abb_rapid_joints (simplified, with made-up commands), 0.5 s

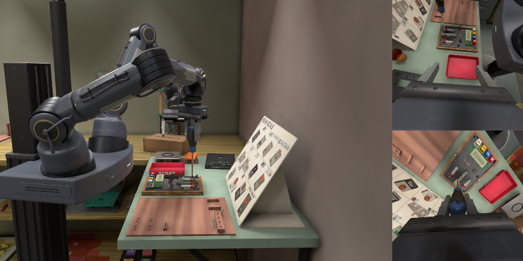R joints -10 66 59 84 -63 85 -157, 413 109 191, 0 0 -100, -85 52 0, 33. L joints 27 16 -27 118 31 67 -152, 295 317 159, 15 -69 -71, -98 -20 0, 90. Torso joints 567. Base. Camera 616 -1023 443, -16 97 -19, 99 17 1
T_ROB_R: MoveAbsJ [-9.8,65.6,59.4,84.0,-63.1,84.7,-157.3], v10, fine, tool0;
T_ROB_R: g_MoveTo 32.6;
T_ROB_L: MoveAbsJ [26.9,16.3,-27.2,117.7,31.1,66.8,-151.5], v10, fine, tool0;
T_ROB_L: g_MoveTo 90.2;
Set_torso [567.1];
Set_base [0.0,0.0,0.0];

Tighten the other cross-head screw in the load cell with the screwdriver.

T_ROB_R: MoveAbsJ [-13.7,60.9,50.1,84.3,-56.4,78.7,-97.8], v80, fine, tool0;
T_ROB_R: g_MoveTo 0.0;
T_ROB_L: MoveAbsJ [27.0,16.4,-27.2,117.6,31.1,66.8,-151.5], v10, fine, tool0;
Set_base [-0.1,0.0,0.0];
